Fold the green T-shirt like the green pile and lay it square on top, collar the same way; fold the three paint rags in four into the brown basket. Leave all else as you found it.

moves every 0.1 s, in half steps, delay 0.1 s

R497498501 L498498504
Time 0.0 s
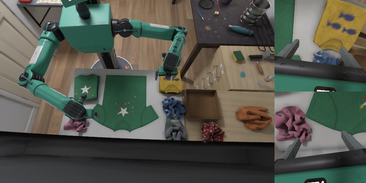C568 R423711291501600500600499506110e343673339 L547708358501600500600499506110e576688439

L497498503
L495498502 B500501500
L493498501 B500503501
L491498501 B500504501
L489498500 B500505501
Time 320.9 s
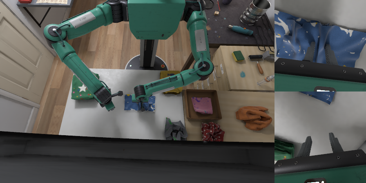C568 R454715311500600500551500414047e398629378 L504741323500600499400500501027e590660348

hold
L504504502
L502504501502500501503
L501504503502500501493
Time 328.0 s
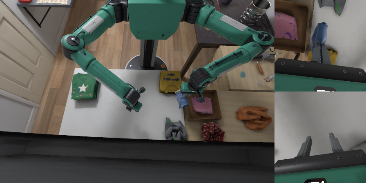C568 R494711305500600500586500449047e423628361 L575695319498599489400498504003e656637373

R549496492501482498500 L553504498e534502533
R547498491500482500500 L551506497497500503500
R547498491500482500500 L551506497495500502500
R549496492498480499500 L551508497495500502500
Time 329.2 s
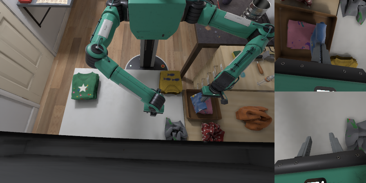C568 R524710298500600500599500489047e450633352 L606707316489598481401490506003e675645394

R542508491500482500500 L523540501501504520500
R540506493498484499500 L527534502504504521500
R537504494499488497500 L535526504507504520500
R536504495501488498500 L539524505508502518500
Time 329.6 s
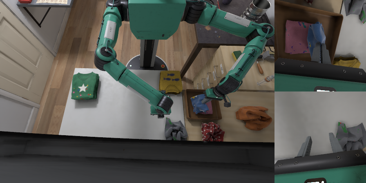C568 R533712296500600500600500502047e460636351 L611716315475595483403476508003e678650400

R538504496500488500500 L539526505509502515500
R538504496498488499500 L539528505510502513500e501506503
R538504496498488499500 L539530505509502510500
R536506497500488500500 L537530504508500506500
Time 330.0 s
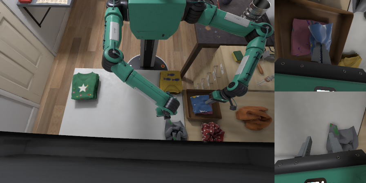C568 R542713295500600500599500511047e469639351 L620722316464593490407464507003e680652404

R533506498500486500500 L534534505511500500500
R531506498500486500500 L533540505512500496500
R527506498498488499500 L529540503510500496500
R522508500498492499500 L522534505507500494500
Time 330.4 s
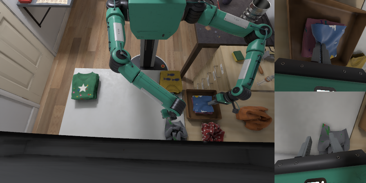C568 R551715293500600500597500522047e479643351 L629731317462593499407462504003e679655402

R512506503500494500500 L514522503505500493500
R505502504500496500500 L503510503
R499498502
hold
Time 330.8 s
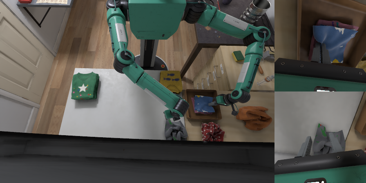C568 R553717293500600500597500526047e481644352 L632736317465594502406465503003e678656401

hold
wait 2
L497496501
R495498502 L496496500
hold
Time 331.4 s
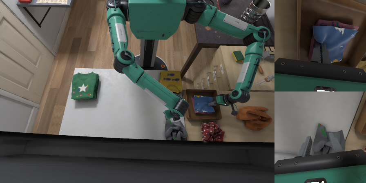C568 R553717293500600500597500526047e481644352 L632736317465594502406465503003e678656401

hold
hold
L497496503500500500515
L497494503500500500519
L499492502
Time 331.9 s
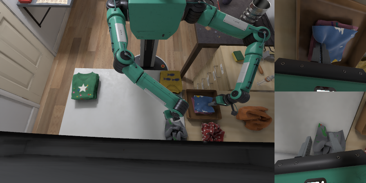C568 R553717293500600500597500526047e481644351 L631736317465594502406465503008e678656401

L499492502
hold
L499492502
L504478502
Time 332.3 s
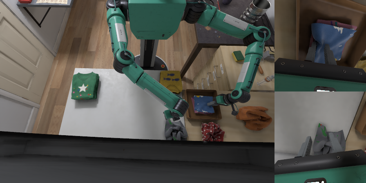C568 R553717293500600500597500526047e481644351 L631735317465594502406465503022e678656401

L510460502
L519440501e506480511
L523432501e506478511
L514452502e502486501
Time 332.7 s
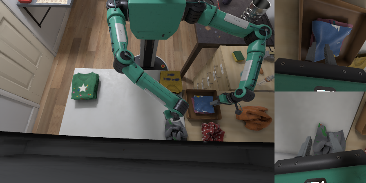C568 R553717293500600500597500526047e481644351 L634727317465594501406465503022e679653403

L504482502
hold
hold
R499502502 L490488498499500497505
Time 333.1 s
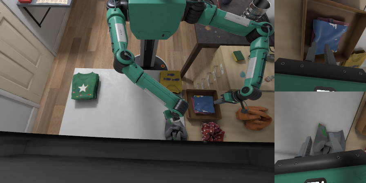C568 R553717293500600500597500526047e481644351 L636722317465594502406465503022e680651404

R501508498500500500503 L481476492498502495500
R503518497 L472466484499502493500
R504524495500500500494 L467462480499502493505
R504526495 L462462478499502491500
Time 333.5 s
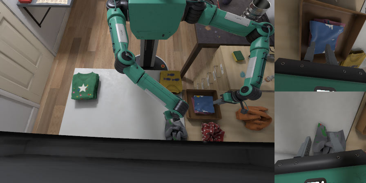C568 R553719292500600500597500526050e483646352 L633718315468595501405468504027e679650402

R504524495 L460464475499502491504
R504526495 L459468474499502491500
R504530495498498499497 L457472474497500490504
R502530496498500499507 L453480472498502488500
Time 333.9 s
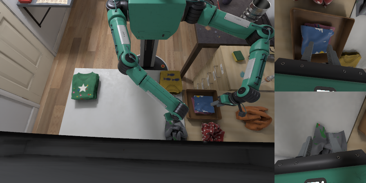C568 R555725291500600500597500526044e487650353 L625711309474597501404474506036e675648394

R501530498 L454488470498502488503e463486448
R501530498500500500500 L453494468498504488500
R501530498 L453496468497504490503
R500530500 L452498470499504491500
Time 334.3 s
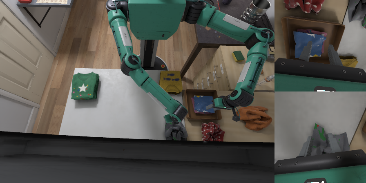C568 R556732289500600500596500526041e491655354 L615708302482598500402482507043e668645385

R502528501 L454496470499506491500
R499522502 L462496476499504491500
R497514503 L474496485499502493500
R497504503 L488498493
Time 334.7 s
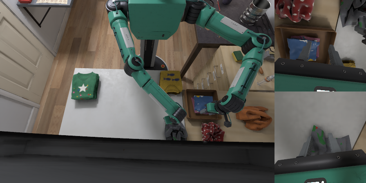C568 R556738289500600500597500526041e494660355 L606708296489599501401489511046e660644375

L496498500498500499505
hold
L499496502500500500497
L497496501
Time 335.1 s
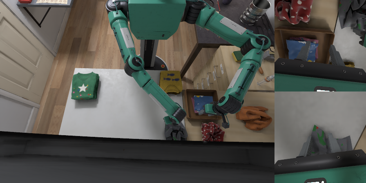C568 R556739289500600500596500526041e494661355 L605708295490600500401490511051e658644374

hold
hold
hold
R498498504
R498502504
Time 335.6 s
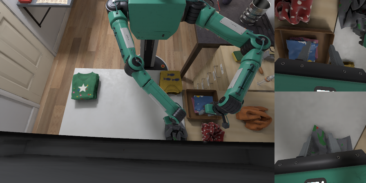C568 R556739289500600500597500526041e494661355 L605708294490600500401490511048e658644374

R498504506
R496504505
R497502503
R497502503
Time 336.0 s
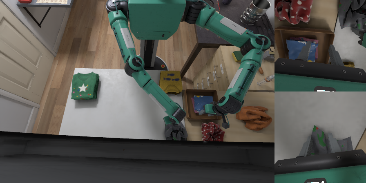C568 R556741289500600500597500526041e494661356 L605708294490600500401490511048e658644374

R498504504
R498504504
R498504504
hold
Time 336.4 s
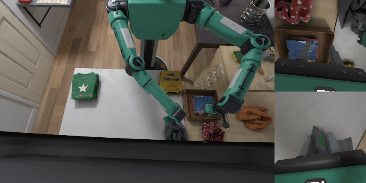C568 R556741289500600500597500526041e495662356 L605708295490600500401490511048e658644374

hold
R498504504501500498490
R498504504501500498490
R498504506501500498497
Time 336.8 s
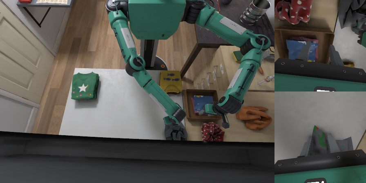C568 R556741288500600500597500526032e496662356 L605708294490600500401490511048e658644374

R498504506
R496502505500500500492
hold
hold
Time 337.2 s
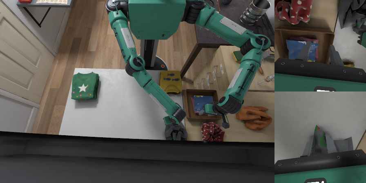C568 R556741289499600500596501526027e496662356 L605708294490600500401490511048e658644374

R498504504501500498503
R498502504501500498495
R496502505501500498490
hold
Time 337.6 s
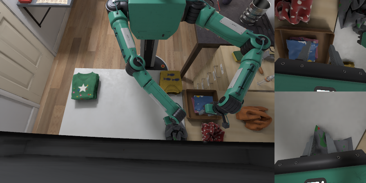C568 R556741289500600500596500527020e496662356 L605708294490600500401490511048e658644374

R497504503500500500504
hold
hold
R496502505501500498491
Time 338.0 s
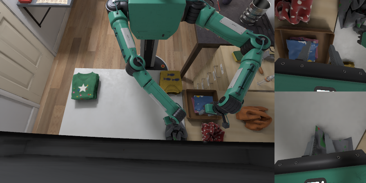C568 R556741288499600500596501527023e496662356 L605708295490600500401490511048e658644374

hold
R497504503500500500503
hold
R496502505500500500491
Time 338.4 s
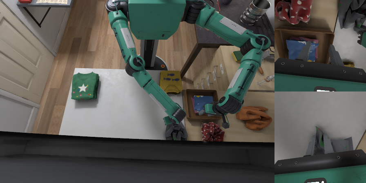C568 R556741288499600500596501527018e496662356 L605708294490600500401490511048e658644374

R496502505501500498491
R498504504501500498504
hold
R497502503500500500495
